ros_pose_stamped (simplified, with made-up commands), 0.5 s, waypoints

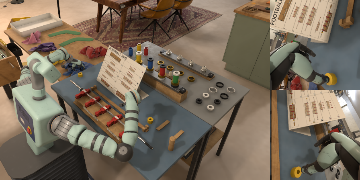R 530 -289 140, 23 -9 -97, 76 64 12, 42, tips 12 2 104, 12 76 106, 5 37 63. L 504 359 98, 15 21 -97, -86 52 -2, 42, tips 13 -2 104, 13 -76 105, 5 -37 62. Base. Camera -176 -1000 1089, 53 56 -64, 73 -69 0
right_pose: {position: {x: 0.5301, y: -0.2890, z: 0.1397}, orientation: {x: 0.422, y: 0.898, z: 0.010, w: 0.122}}
right_gripper: {position: 0.0418}
right_thumb: {thumb_x: 0.0123, thumb_y: 0.0021, thumb_z: 0.1045}
right_index: {index_x: 0.0124, index_y: 0.0761, index_z: 0.1055}
right_middle: {middle_x: 0.0047, middle_y: 0.0368, middle_z: 0.0627}
left_pose: {position: {x: 0.5042, y: 0.3590, z: 0.0978}, orientation: {x: -0.488, y: 0.863, z: 0.054, w: 0.119}}
left_gripper: {position: 0.0421}
left_thumb: {thumb_x: 0.0127, thumb_y: -0.0019, thumb_z: 0.1045}
left_index: {index_x: 0.0126, index_y: -0.0764, index_z: 0.1054}
left_middle: {middle_x: 0.0050, middle_y: -0.0368, middle_z: 0.0624}
base: {forward: 0.0000, left: 0.0000, turn_left: 0.000}

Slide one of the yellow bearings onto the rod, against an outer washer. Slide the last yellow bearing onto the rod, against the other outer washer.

right_pose: {position: {x: 0.5584, y: -0.3129, z: 0.1388}, orientation: {x: 0.198, y: 0.949, z: 0.000, w: 0.244}}
right_gripper: {position: 0.0423}
right_thumb: {thumb_x: 0.0124, thumb_y: 0.0021, thumb_z: 0.1045}
right_index: {index_x: 0.0125, index_y: 0.0763, index_z: 0.1055}
right_middle: {middle_x: 0.0047, middle_y: 0.0368, middle_z: 0.0626}
left_pose: {position: {x: 0.5257, y: 0.4018, z: 0.0663}, orientation: {x: -0.382, y: 0.875, z: 0.116, w: 0.273}}
left_gripper: {position: 0.0420}
left_thumb: {thumb_x: 0.0127, thumb_y: -0.0020, thumb_z: 0.1045}
left_index: {index_x: 0.0127, index_y: -0.0766, index_z: 0.1054}
left_middle: {middle_x: 0.0049, middle_y: -0.0367, middle_z: 0.0629}
base: {forward: 0.0000, left: -0.0001, turn_left: 0.000}
